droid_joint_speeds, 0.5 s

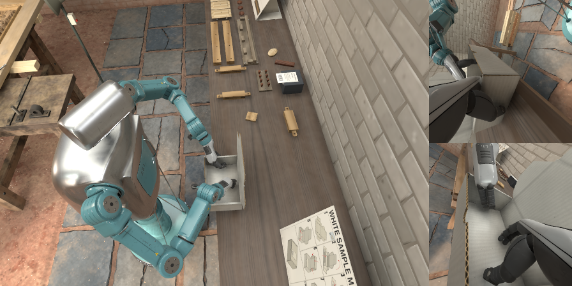R joints 40 29 -57 108 35 -65 15, 444 -48 857, 2 0 -100, 70 72 1, 66, tips 15 7 124, 21 87 125, 4 88 125. L joints 42 46 -67 119 32 -49 -30, 440 118 862, 58 12 -80, -4 99 12, 4, tips 12 -50 121, 20 -69 124, 4 -69 123. Torso joints 336. Base. Camera 443 -566 2058, -2 55 -83, 100 -5 -6

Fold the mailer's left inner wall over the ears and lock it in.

[0.04, 0.04, 0.04, 0.08, 0.05, -0.08, 0.02, 0.33, 0.000, 0.000, 0.000, 0.000, 0.000, 0.000, 0.000, 0.000, 0.000, 0.00, 0.03, 0.01, 0.06, 0.00, -0.01, 0.02, 1.00, 0.000, 0.000, 0.000, 0.000, 0.000, 0.000, 0.000, 0.000, 0.000, 0.000, 0.000, 0.000, 0.000]
